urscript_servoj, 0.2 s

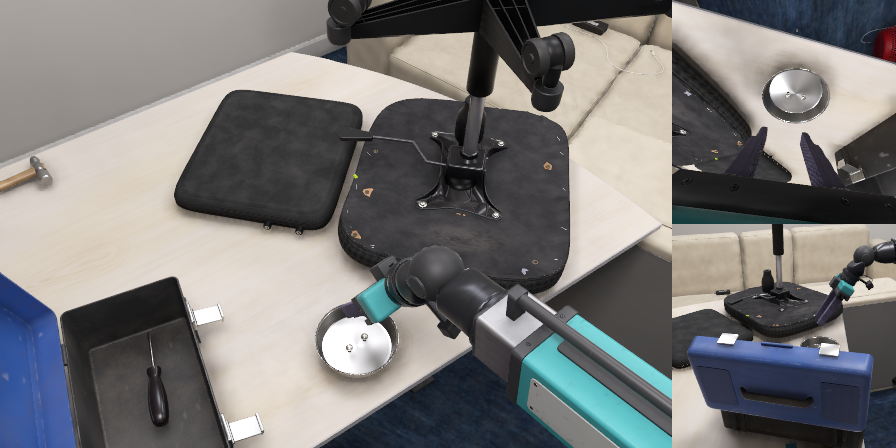R joints -5 83 43 0 -50 -1, 750 63 146, 54 5 -84, -10 100 0, 56. Torso joints 685. Camera 239 413 1070, 56 -33 -76, -54 -84 -3
servoj([-0.0866, 1.4402, 0.043, 0.0086, -0.8692, -0.0131])
rq_move(143)
set_torso([0.685])

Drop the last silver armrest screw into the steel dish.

servoj([-0.0871, 1.4826, 0.041, 0.0080, -0.9114, -0.0121])
rq_move(135)
